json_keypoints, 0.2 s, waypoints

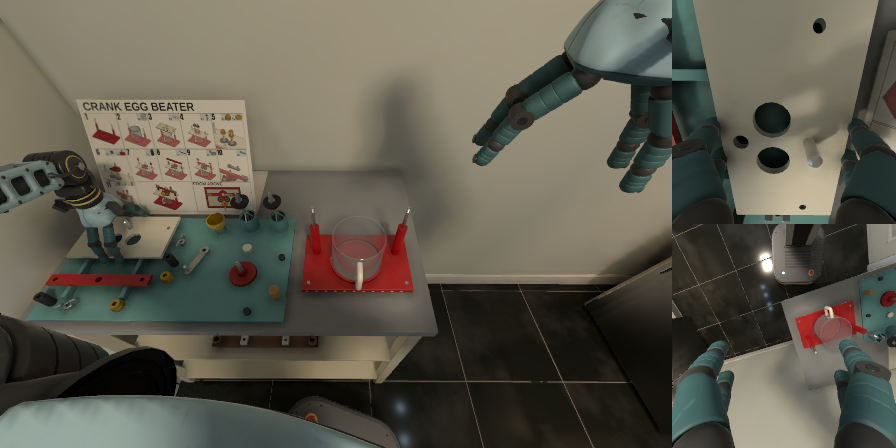R 403 -118 420, 0 0 -100, 0 100 0, 112, tips 19 -66 131, 19 66 131, -19 66 131, -19 -66 131. L 347 665 30, 0 0 -100, 96 30 0, 112, tips 19 71 128, 19 -70 128, -19 -70 128, -19 71 128. Base. Camera 125 25 585, 60 19 -78, 30 -95 0
{"right": {"points": [403.2, -118.2, 540.3, 402.9, -184.2, 420.4, 402.9, -52.5, 420.2], "thumb": [18.6, -65.9, 131.1], "index": [18.6, 65.7, 131.2], "middle": [-18.6, 65.7, 131.2], "ring": [-18.6, -65.7, 131.2]}, "left": {"points": [347.4, 664.3, 150.4, 410.0, 684.0, 30.2, 284.1, 645.1, 30.5], "thumb": [18.9, 70.9, 127.7], "index": [18.6, -70.5, 128.2], "middle": [-18.6, -70.4, 128.4], "ring": [-18.6, 71.1, 127.9]}, "base": [0.0, 0.0, 0.000]}

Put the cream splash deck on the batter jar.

{"right": {"points": [403.3, -117.8, 540.3, 403.0, -183.8, 420.4, 403.0, -52.1, 420.2]}, "left": {"points": [347.5, 664.2, 150.9, 408.9, 683.5, 30.8, 285.5, 645.4, 31.1], "thumb": [18.9, 46.6, 134.3], "index": [18.6, -34.2, 136.0], "middle": [-18.6, -32.0, 136.0], "ring": [-18.6, 31.9, 135.6]}, "base": [-0.2, 0.0, 0.000]}
